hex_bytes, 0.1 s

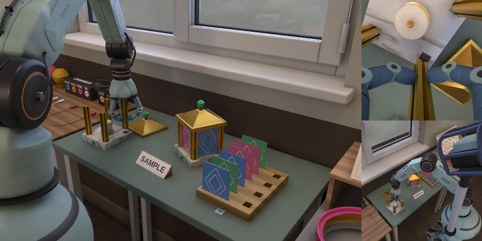R -194 474 1080, 0 100 -1, 64 1 77, 16, tips 0 -16 131, 14 7 132, -15 7 132. Base. Camera 547, 0 41 91, 100 1 0

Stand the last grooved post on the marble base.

80D80681F800800800FDD8007ED80B81781580E7ED80780D800800800
